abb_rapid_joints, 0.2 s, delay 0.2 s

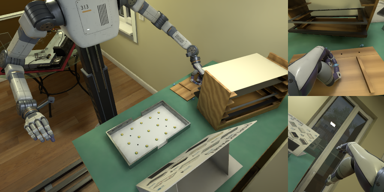R joints -42 34 20 111 10 19 28, 418 -420 172, 82 7 -57, 57 5 82, 96, tips 15 -12 123, 21 106 124, 4 106 125, -13 107 122, -28 104 102. L joints -13 52 -5 81 93 -29 -9, 457 443 4, 12 -50 -86, -97 -23 0, 1, tips 18 -34 106, 19 -57 108, 6 -43 69, -10 -40 61, -21 -40 55. Torso joints 880. Base. Camera 993 -364 763, -60 43 -68, 62 79 -5
T_ROB_R: MoveAbsJ [-42.4,33.7,19.9,110.7,10.0,18.6,28.3], vmax, fine, tool0;
T_ROB_R: g_MoveTo 96.0;
T_ROB_R: Set_thumb [15.0,-12.1,123.1];
T_ROB_R: Set_index [21.1,105.7,124.2];
T_ROB_R: Set_middle [4.0,106.4,125.3];
T_ROB_R: Set_ring [-12.5,106.7,121.6];
T_ROB_R: Set_little [-28.1,104.4,102.2];
T_ROB_L: MoveAbsJ [-13.1,51.9,-5.3,80.8,93.2,-29.1,-9.2], vmax, fine, tool0;
T_ROB_L: g_MoveTo 0.8;
T_ROB_L: Set_thumb [18.0,-34.3,105.8];
T_ROB_L: Set_index [18.5,-56.6,107.6];
T_ROB_L: Set_middle [6.4,-43.5,68.7];
T_ROB_L: Set_ring [-9.6,-40.4,61.0];
T_ROB_L: Set_little [-21.3,-39.8,55.2];
Set_torso [879.6];
Set_base [0.0,0.0,0.0];

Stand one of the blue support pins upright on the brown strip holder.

T_ROB_R: Set_thumb [14.9,-12.0,123.1];
T_ROB_R: Set_ring [-12.6,106.7,121.6];
T_ROB_R: Set_little [-28.1,104.3,102.2];
T_ROB_L: MoveAbsJ [-13.9,53.5,-5.7,82.9,91.2,-28.3,-5.8], vmax, fine, tool0;
T_ROB_L: g_MoveTo 0.4;
T_ROB_L: Set_thumb [17.9,-36.2,104.8];
T_ROB_L: Set_index [18.6,-54.7,106.6];
T_ROB_L: Set_middle [6.3,-43.4,68.8];
T_ROB_L: Set_ring [-9.6,-41.0,60.9];
T_ROB_L: Set_little [-21.0,-40.2,54.8];
Set_base [0.0,0.1,0.0];
